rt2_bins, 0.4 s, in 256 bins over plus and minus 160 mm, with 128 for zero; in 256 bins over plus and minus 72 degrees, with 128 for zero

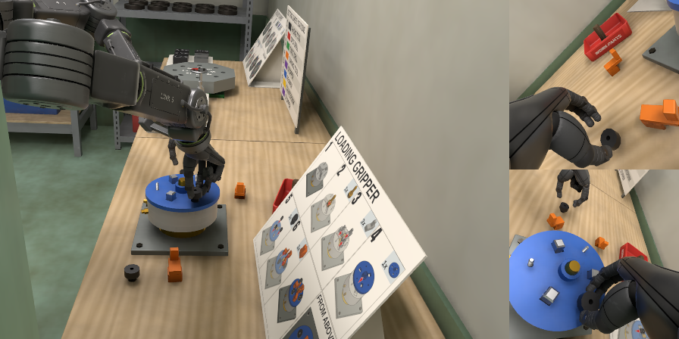R 520 -41 980, -10 -16 -98, 52 83 -19, 22, tips 11 23 104, 20 57 105, 5 56 105, -8 34 51, -17 34 46. L 487 241 912, 0 0 -100, -100 0 0, 34, tips 12 -16 104, 19 -62 105, 5 -63 105, -8 -34 55, -18 -33 50. Base. Camera 538 -916 1447, 10 90 -43, 99 -8 7

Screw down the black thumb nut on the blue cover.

0 129 128 128 129 128 40 234 130 128 127 128 128 128 128 128 128 128 129 126 128 128 127 128 128 128 128 128 128 147 128 128 128 128 128 128 128 128 128 128 128 128 128 128 128 128 128 128
